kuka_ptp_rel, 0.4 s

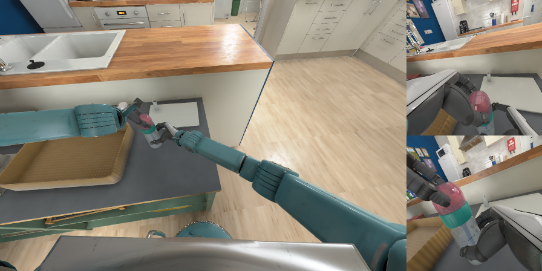R joints 51 -5 -70 60 30 -14 80, 522 233 61, -12 88 -45, 99 13 -2, 50, tips 16 13 124, 21 78 125, 4 78 125. L joints 92 62 -99 131 29 -78 132, 521 243 171, 34 -33 -88, -73 -69 -2, 49, tips 15 -10 125, 22 -75 126, 4 -75 126. Torso joints 238. Base. Camera 170 2 562, 58 1 -81, 2 -100 0

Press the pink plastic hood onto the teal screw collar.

R: GRIP(35.1)
L: PTP_REL {A1 0.70, A2 1.14, A3 0.58, A4 0.99, A5 1.00, A6 -0.04, A7 -0.93}
L: GRIP(60.2)
L: SET_thumb({thumb_x -0.3, thumb_y 6.4, thumb_z -1.0})
L: SET_index({index_x -0.6, index_y -9.5, index_z -0.8})
L: SET_middle({middle_x 0.1, middle_y -8.9, middle_z -0.6})
